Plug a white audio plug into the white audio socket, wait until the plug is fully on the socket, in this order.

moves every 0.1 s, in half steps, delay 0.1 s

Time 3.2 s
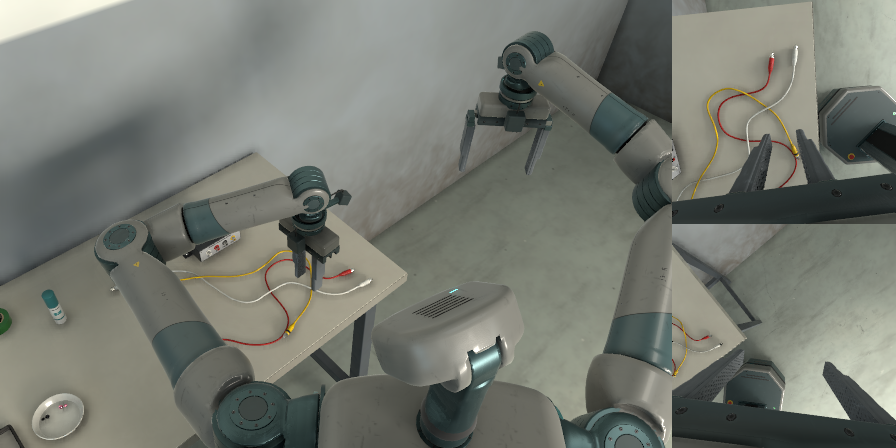C547 R589710486500600500600500496128e639665421 L493761451499600500570500429040e412708421

R554498488 L630514563502526499500
R546498491e526492482 L620526558502524499500
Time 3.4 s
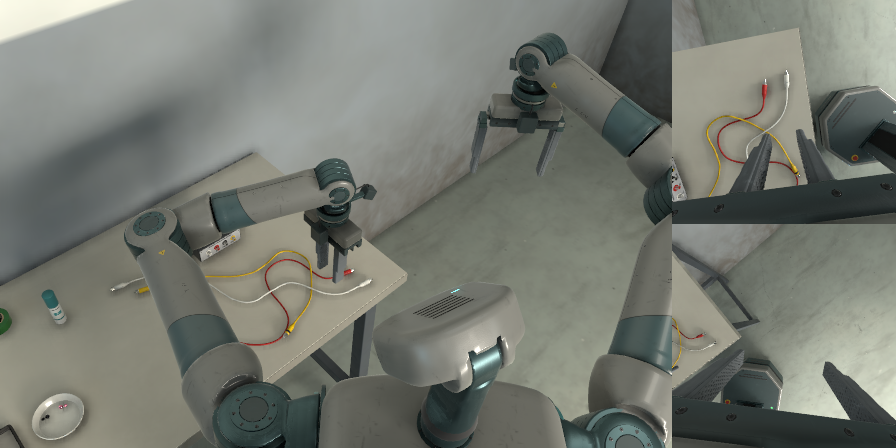C547 R594710485500600500600500495128e643665419 L505762457499600500564500423040e423707428

R537498491e518486484 L600540549502518499500
R528498492e513486487 L573548535501512497500
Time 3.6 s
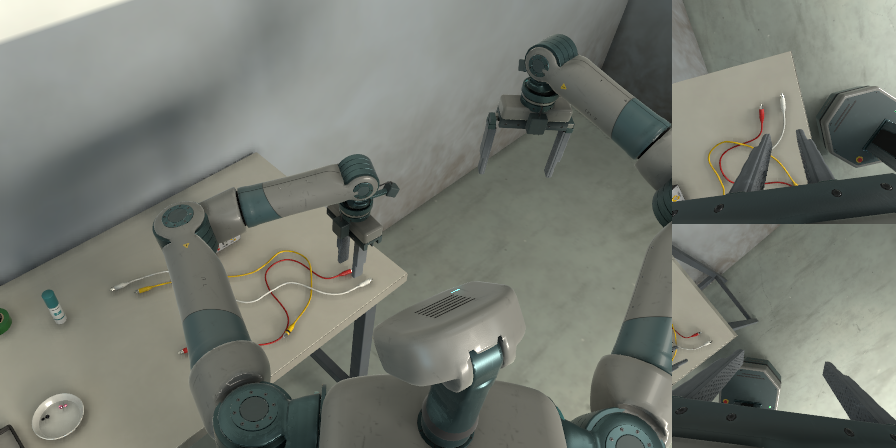C547 R598711484500600500600500496128e646665418 L515764463499600500558500419040e434708433

R517498494e507494493 L543548521
R510498496 L520538509
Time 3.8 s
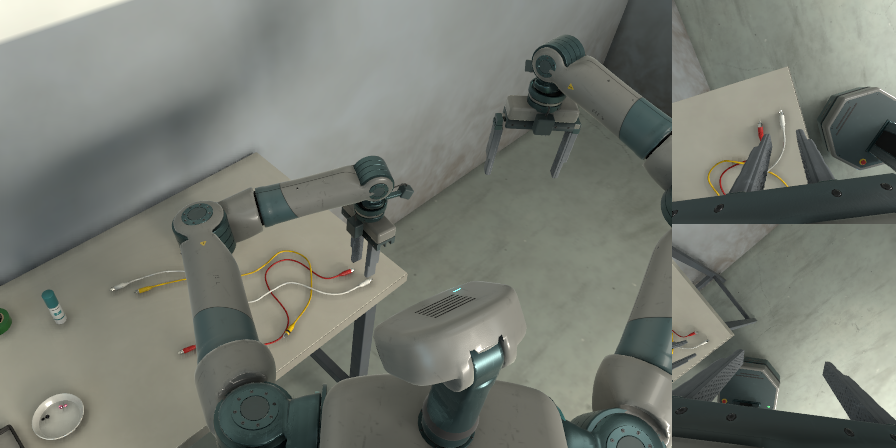C547 R601711484500600500600500495128e648663416 L522768466499600499555500417040e442710436

L504522502
hold
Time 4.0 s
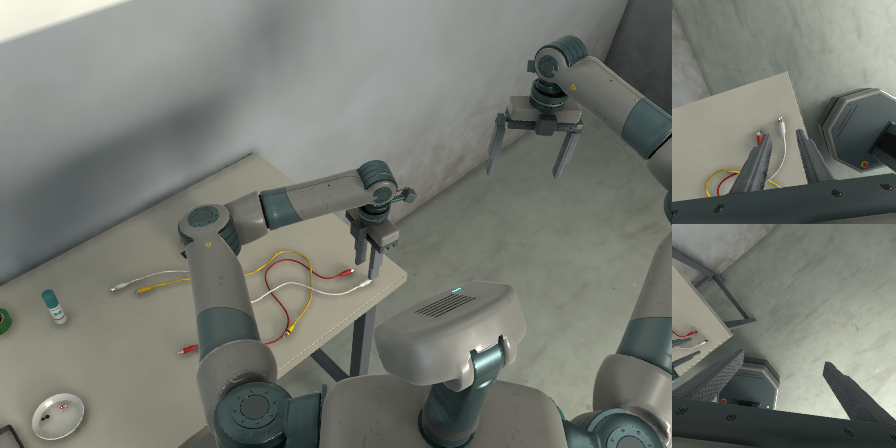C547 R602711484500600500600500496128e648663415 L523772467499600500555500417040e444712436

hold
hold
